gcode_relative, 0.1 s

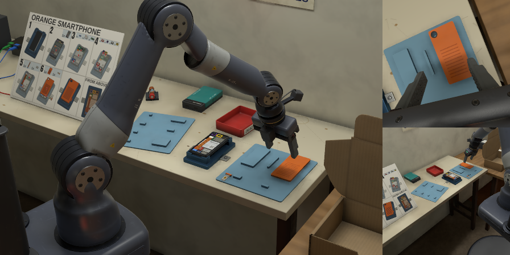R 597 -128 82, 37 3 -93, 8 -100 0, 69. Camera -561 -1029 963, 59 64 -49, 72 -69 -4

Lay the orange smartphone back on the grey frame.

G91 G1 X0.0 Y-3.3 Z-9.3 A-0.1 B-0.6 C1.9 S69.3
